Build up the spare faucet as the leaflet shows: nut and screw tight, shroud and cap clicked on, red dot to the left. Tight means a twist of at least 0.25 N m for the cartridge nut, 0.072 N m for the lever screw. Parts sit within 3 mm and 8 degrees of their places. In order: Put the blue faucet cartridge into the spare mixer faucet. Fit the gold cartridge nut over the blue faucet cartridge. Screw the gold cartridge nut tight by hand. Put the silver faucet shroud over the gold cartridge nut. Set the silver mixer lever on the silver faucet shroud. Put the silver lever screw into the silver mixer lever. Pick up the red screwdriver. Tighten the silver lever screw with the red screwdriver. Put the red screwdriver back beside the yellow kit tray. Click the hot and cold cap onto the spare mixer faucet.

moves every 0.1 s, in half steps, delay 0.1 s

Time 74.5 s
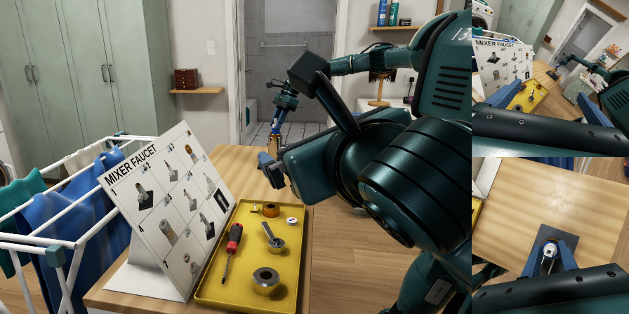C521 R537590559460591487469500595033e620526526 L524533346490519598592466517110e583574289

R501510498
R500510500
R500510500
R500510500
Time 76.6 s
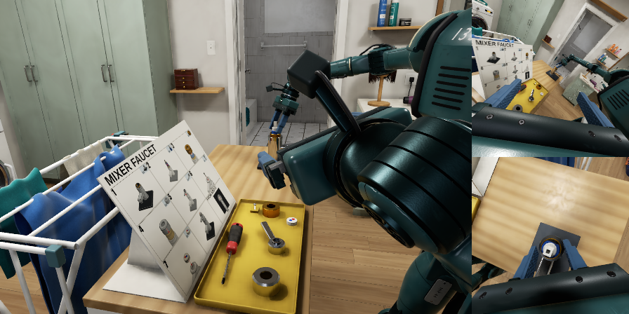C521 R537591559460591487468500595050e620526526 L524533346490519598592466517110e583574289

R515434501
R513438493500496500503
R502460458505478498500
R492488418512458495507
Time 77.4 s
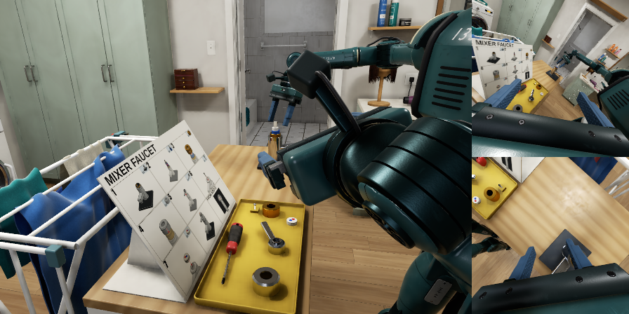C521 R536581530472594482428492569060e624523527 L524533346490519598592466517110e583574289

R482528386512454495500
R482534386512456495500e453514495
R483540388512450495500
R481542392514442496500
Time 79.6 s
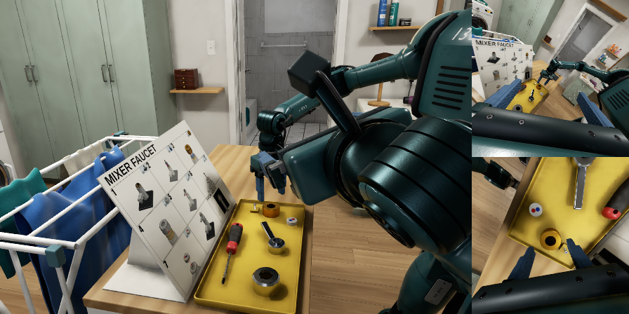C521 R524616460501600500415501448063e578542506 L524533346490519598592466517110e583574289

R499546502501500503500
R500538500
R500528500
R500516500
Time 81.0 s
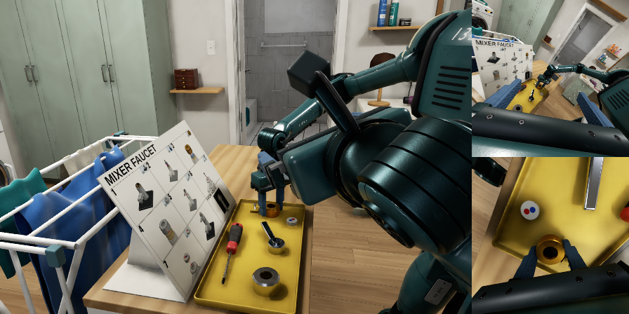C521 R524625460500600500415500448049e579546504 L524533346490519598592466517110e583574289

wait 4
R502472505
R502444517
R504434548500498500500
R506434576499494497500
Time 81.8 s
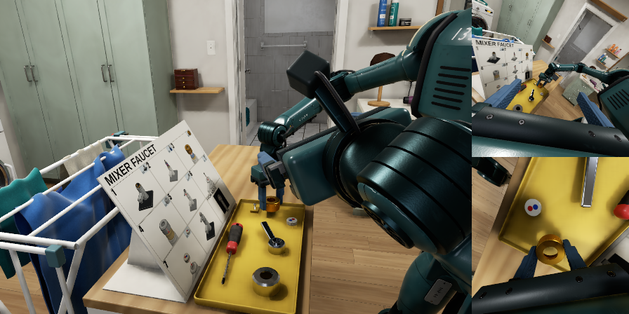C521 R524615465499600500415500447049e581541509 L524533346490519598592466517110e583574289

R508432593498494499500
R511434601500494500500
R510438603501494498500
R509440605501494498500
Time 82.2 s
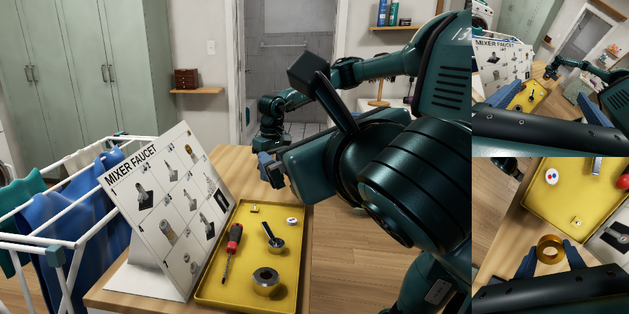C521 R526602484499600500417499444049e593532518 L524533346490519598592466517110e583574289

R509444609500494500500
R511452610500494500500
R511456613500494500500
R510462615500494500500
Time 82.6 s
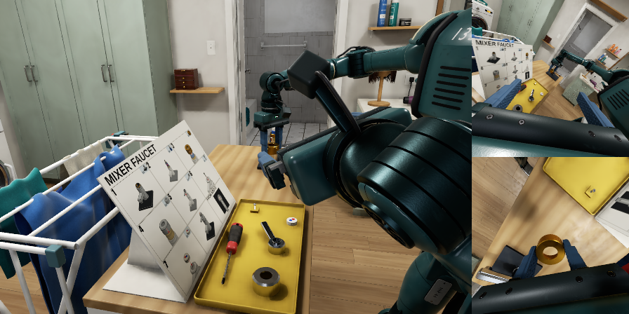C521 R529590509500600500420499440049e602526523 L524533346490519598592466517110e583574289

R509466617500492500500
R511470618501492498500
R511474618501494498500
R509476617502494501500
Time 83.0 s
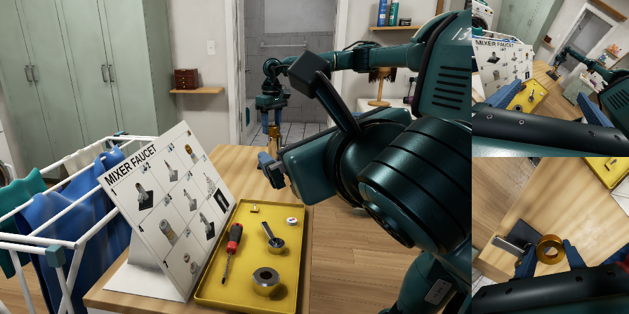C521 R531583535500600499423500436049e604524524 L524533346490519598592466517110e583574289

R510482608502492501500
R509486596502494501500
R505490571502496501500
R503494545
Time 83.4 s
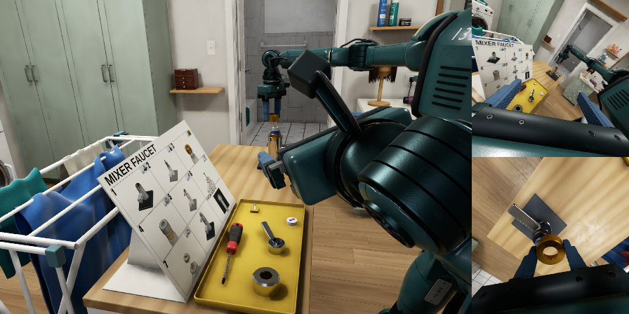C521 R534579558499600499426499432049e599523522 L524533346490519598592466517110e583574289

R499496522503498499500
R498498508
R499500502
hold
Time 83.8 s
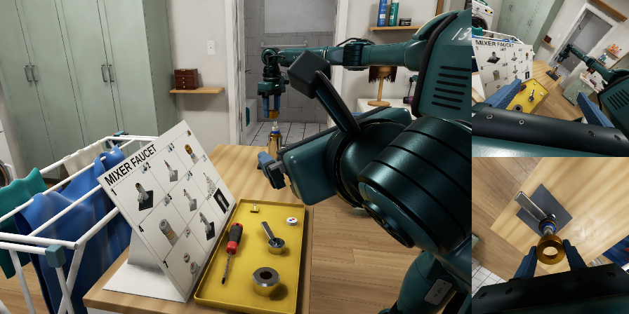C521 R534578563500600500427500431049e597522522 L524533346490519598592466517110e583574289

hold
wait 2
R513512489
R524524477498500499500
R517536482e530502507
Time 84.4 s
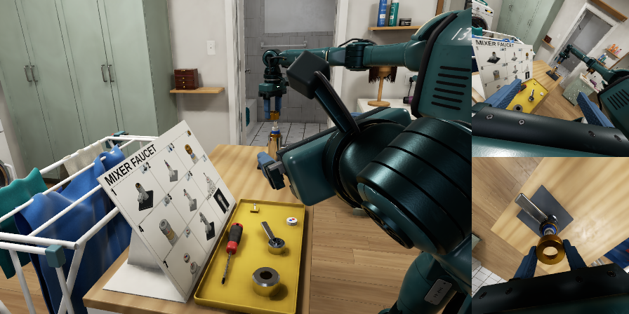C521 R537581560500600500427500431049e601523523 L524533346490519598592466517110e583574289

R505546491e506506501
R499548497e497516496
R500544500
R502526501
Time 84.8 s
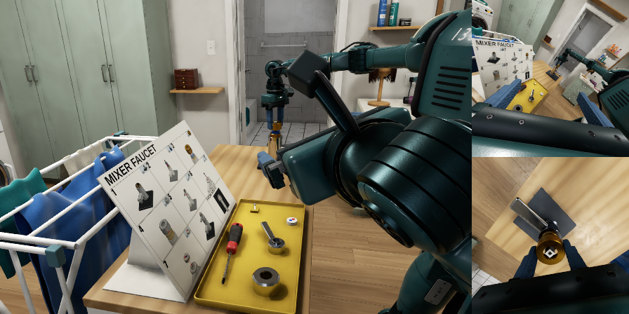C521 R538591559500600499427500431049e601526523 L524533346490519598593466517110e583574289

hold
R498498499
hold
hold
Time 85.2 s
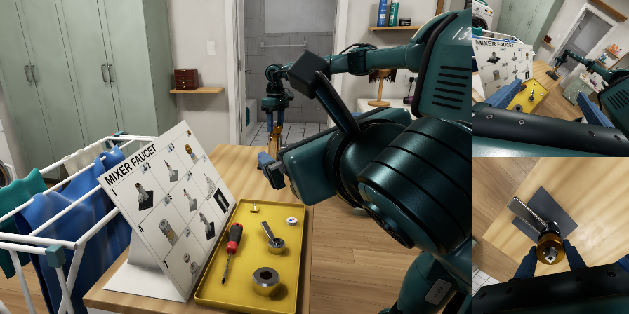C521 R538592559500600500427500431049e601526523 L524533346490519598592466517110e583574289

R500504500
R500508500
R500510500
R500512500
R500512500
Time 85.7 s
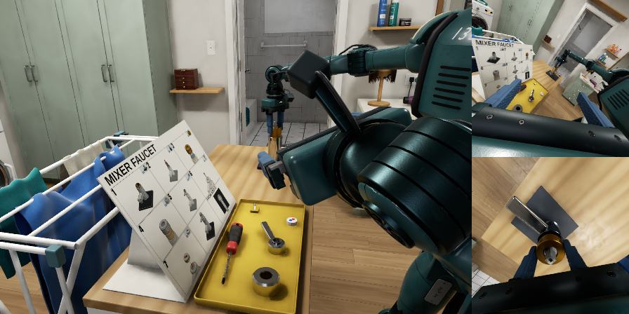C521 R538594559500600499427500431049e601527523 L524533346490519598592466517110e583574289

R500512500
R500516500
R499502502
hold
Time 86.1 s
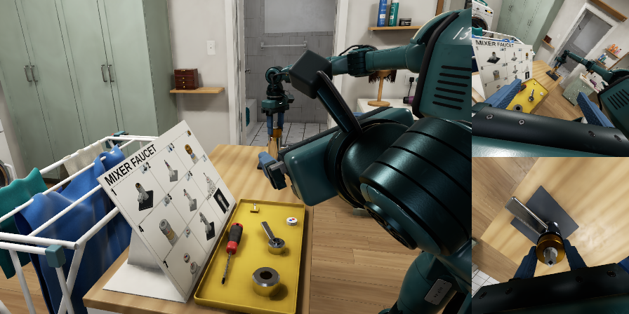C521 R538595559500600500427500431049e601527523 L524533345490519598593466517110e584574289

hold
hold
hold
hold
R499502502500544500500
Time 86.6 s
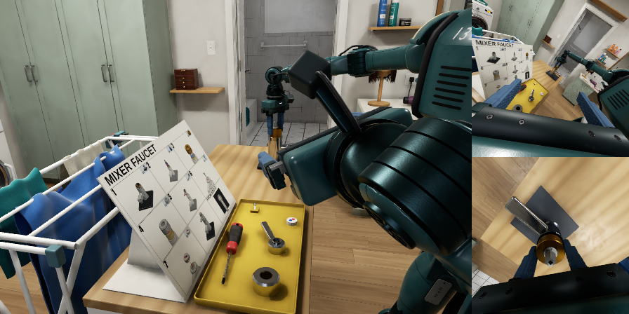C521 R538595559500600500427500431049e601527523 L524533346490519598592466517110e583574289

R499504502500588500500
R499504502500602500500
R499504502501604498500
R499504502501604498500
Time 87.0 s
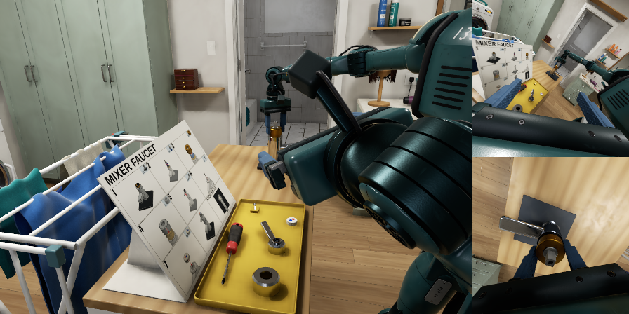C521 R538595559500600499401499487049e601527523 L524533346490519598593466517110e583574289

R499504502501604498500
R500504500500604496500
R500504500500604496500
R500504500500604496500
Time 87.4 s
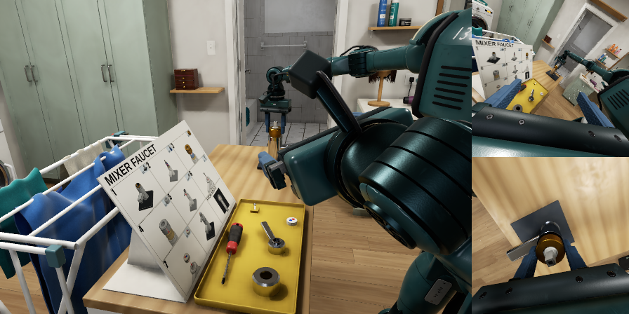C521 R538595559499600500421499561049e602528523 L524533346490519598593466517110e583574289

R500504500499604497500
R500504500497604496500
R500504500497604496500
R500504500497604496500
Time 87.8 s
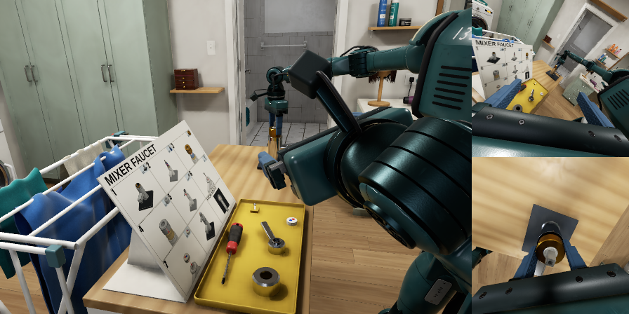C521 R538595559499600501498499600049e602528523 L524533346490519598593466517110e583574289

R500504500497604496500
R500504500498604499500e493498501
R500504500498604499500
R500504500498604499500
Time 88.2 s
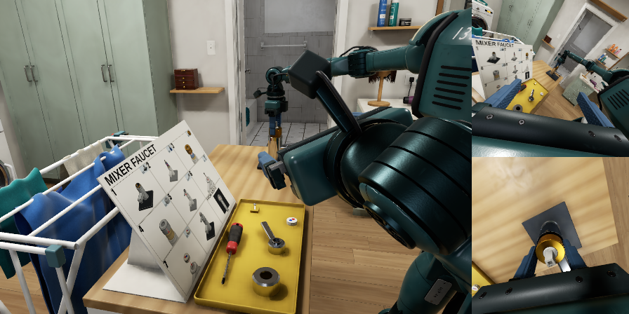C521 R538595559500600500562500578049e601528523 L524533346490519598593466517110e584574289

R500504500498604499500
R500504500498604499500
R500504500499604497500
R500504500499604497500
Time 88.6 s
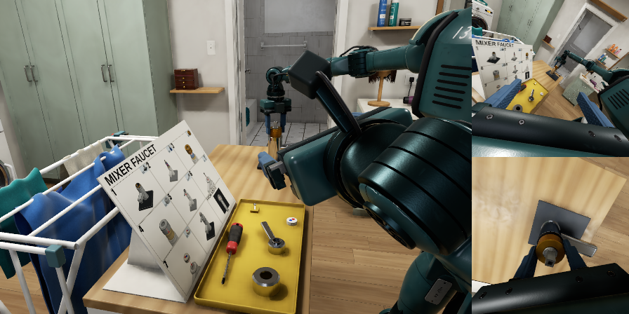C521 R538595559499600500599501511049e601528523 L524533346490519598592466517110e584574289

R500504500499604497500
R500504500499604497500
R500504500499602497500
R500504500497602496500
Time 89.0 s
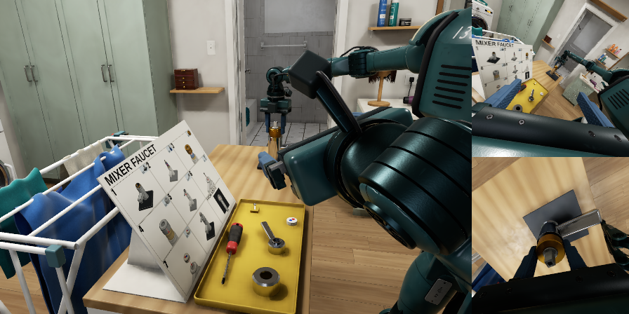C521 R538595559499600500577501436049e602528523 L524533346490519598593466517110e584574289

R500504500497604496500e492498498
R500504500497604496500
R500504500497600496500
R500504500497576496500
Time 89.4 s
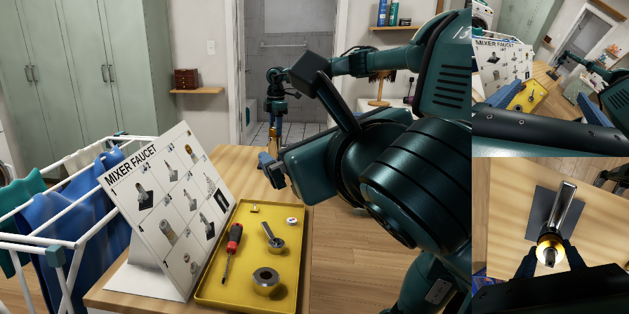C521 R538595559499600501510501400049e602528523 L524533346490519598593466517110e584574289

R500504500496548498500
R498504499498524499500
hold
hold
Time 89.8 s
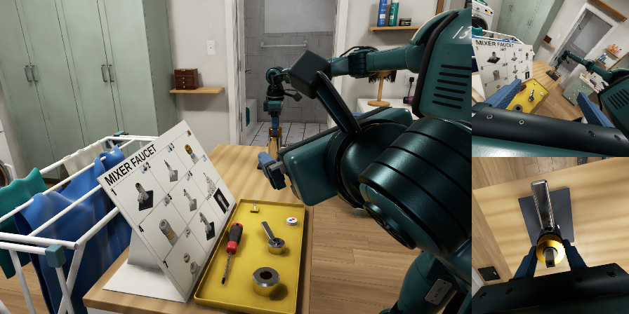C521 R538595559500600501478501402049e602528523 L524533346490519598593466517110e584574289

hold
R499500502500500500500
hold
hold
hold
R500500500
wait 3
R500500500500500500514
R500500500500500500509
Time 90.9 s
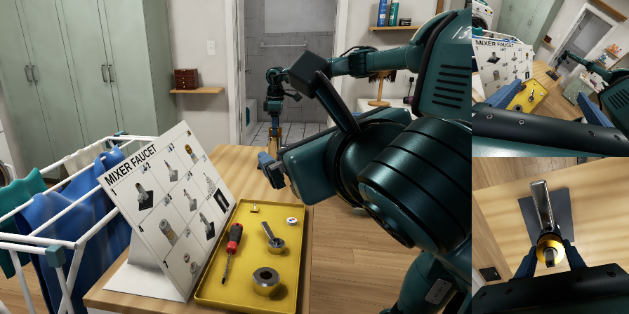C521 R538595559500600501478501402049e602528523 L524533346490519598592466517110e584574289

hold
hold
R500500500498490499500
R500502500497452501500
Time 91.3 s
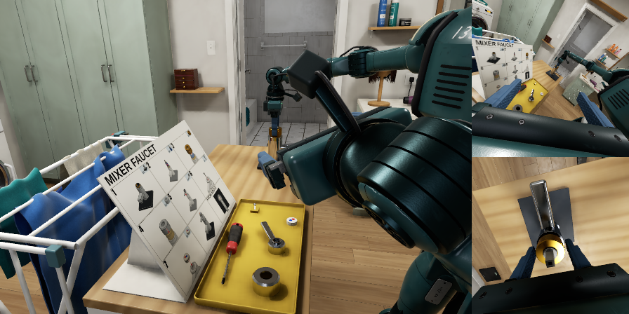C521 R538595559500600500486500401058e601528523 L524533346490519598592466517110e584574289

R498504499497414501500
R500504500500398500500
R500502500499396502500
R502500501499396502500
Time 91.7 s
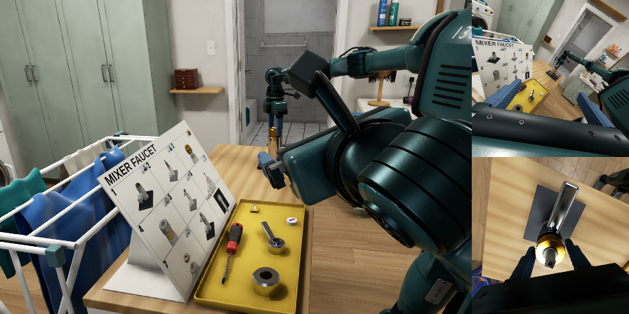C521 R537596559500600499551499414058e601529522 L524533346490519598592466517110e584574289

R500500500499396502500
R500500500501396503500
R500500500501398503500
R500500500499398502500
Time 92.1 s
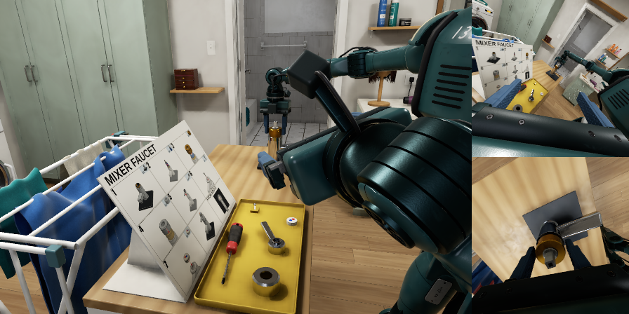C521 R538595559500600499599500486058e601529523 L524533346490519598592466517110e584574289

R500500500500396500500
R500500500500396500500
R500500500499396502500
R499500502499396502500
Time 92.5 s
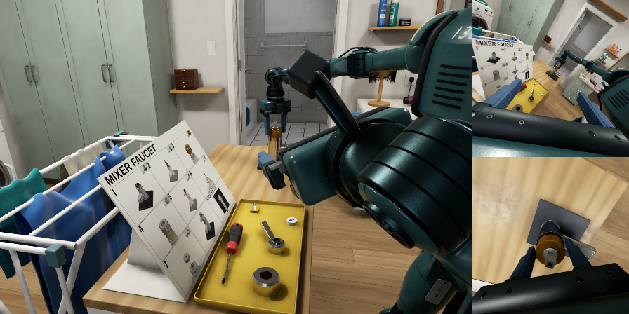C521 R538596559500600499579500562058e601529522 L524533346490519598592466517110e584574289

R499500502499396502500
R500500500499396502500
R500500500499396502500
R500500500501396503500
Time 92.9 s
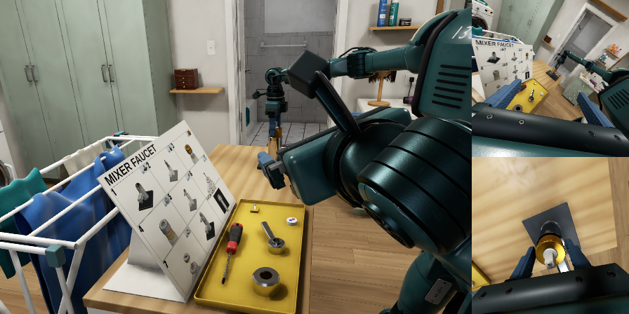C521 R538596559500600499520501598058e601529522 L524533346490519598592466517110e584574289

R500500500499396502500
R500500500499398502500
R498500499499398502500
R500500500499396502500
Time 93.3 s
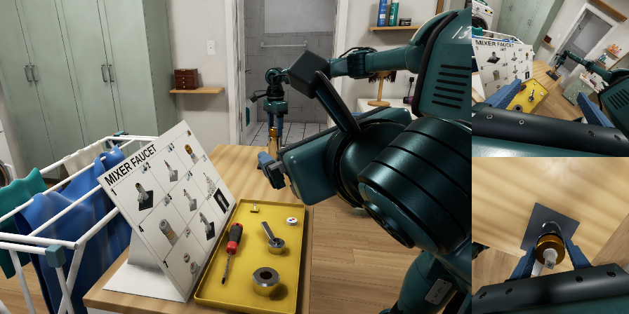C521 R537596559500600500444500583058e601529522 L524533346490519598592466517110e584574289

R500500500499396502500
R500500500499396502500
R502500501499402502500
R500500500500428500500
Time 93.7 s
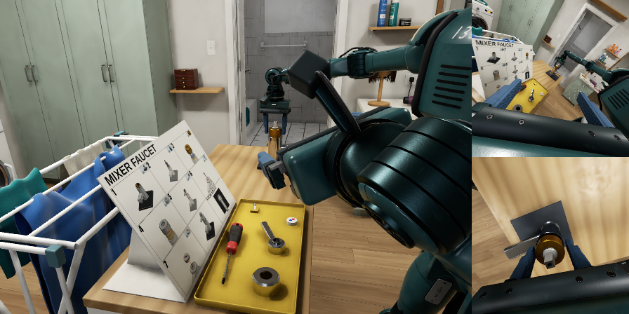C521 R537595559500600499402500519058e601529522 L524533346490519598592466517110e584574289

R500500500500456500500
R500500500500478500500
hold
hold
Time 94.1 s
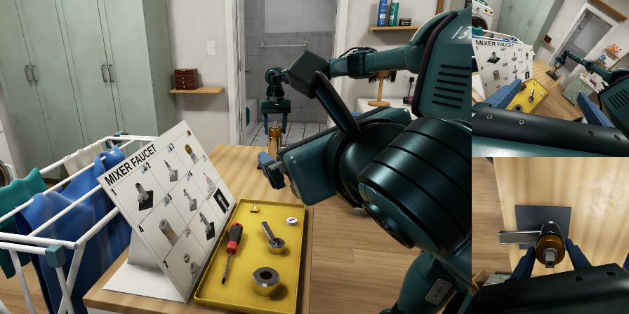C521 R538595559500600499400500498058e601529522 L524533346490519598592466517110e584574289

R500500500500502500460
R500500500500500500460
R500500500500500500460
R500500500500500500460
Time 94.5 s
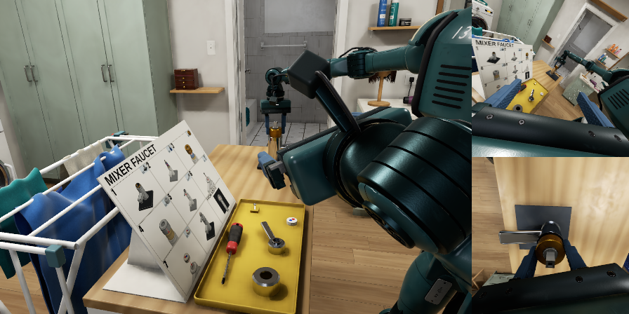C521 R538595559500600499400500498049e601529522 L524533346490519598592466517110e584574289

R500500500500500500490
R500500500500500500490
R500500500500500500490
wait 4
R500500500500546500500e499494502
R500500500500592500500
R500500500501604498500
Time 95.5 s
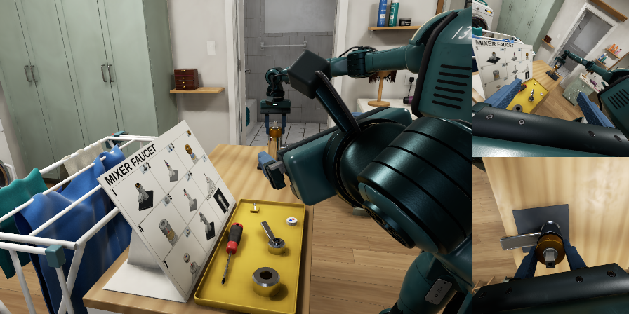C521 R538596559500600499405500533049e601528522 L524533346490519598592466517110e584574289

R500500500501604498500
R500500500501606498500
R500500500500606496500
R500500500500606496500
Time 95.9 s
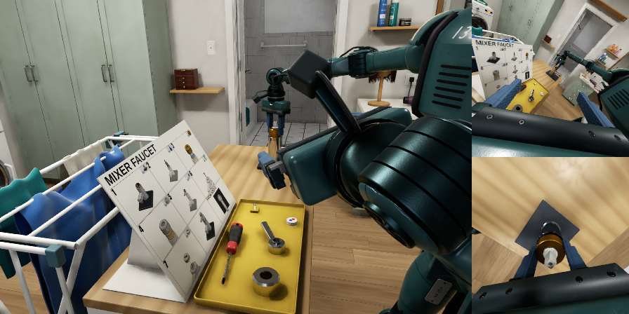C521 R538596559499600500468500595049e602528523 L524533346490519598593466517110e584574289

R500500500500606496500
R500500500500606496500
R500500500497606496500
R500500500497606496500
